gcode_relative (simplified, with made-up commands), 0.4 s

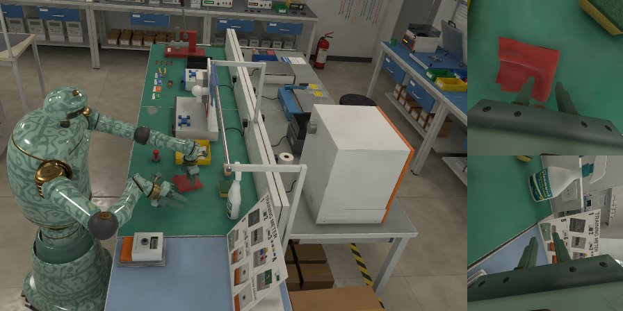R 578 -198 969, 87 0 -50, 50 -2 87, 30. L 623 88 855, 3 7 -100, 33 -94 -6, 42. Base. Camera 538 -1417 2107, 15 80 -58, 99 -12 9

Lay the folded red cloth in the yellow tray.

T2 G91 G1 X0.0 Y-1.8 Z-6.7 A0.0 B0.0 C0.6 S41.5
